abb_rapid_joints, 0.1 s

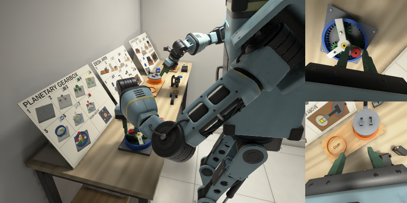R joints 33 71 -46 122 -143 72 71, 407 -395 123, 46 -16 -87, -34 -94 -1, 60. L joints 45 26 -50 95 -134 101 150, 427 163 60, -1 -1 -100, 98 20 -2, 34. Torso joints 519. Base. Camera 160 769 576, 23 -84 -49, -96 -27 0
T_ROB_R: MoveAbsJ [32.5,70.7,-46.3,122.4,-142.9,72.1,71.1], vmax, fine, tool0;
T_ROB_R: g_MoveTo 59.7;
T_ROB_L: MoveAbsJ [45.5,26.1,-50.4,95.2,-133.6,101.3,149.8], vmax, fine, tool0;
T_ROB_L: g_MoveTo 33.6;
Set_torso [518.6];
Set_base [0.0,0.0,0.0];

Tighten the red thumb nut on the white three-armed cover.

T_ROB_R: MoveAbsJ [32.6,70.7,-46.3,122.3,-142.9,72.1,71.0], vmax, fine, tool0;
T_ROB_L: MoveAbsJ [44.5,25.3,-48.9,95.1,-134.9,102.3,157.5], vmax, fine, tool0;
T_ROB_L: g_MoveTo 11.6;
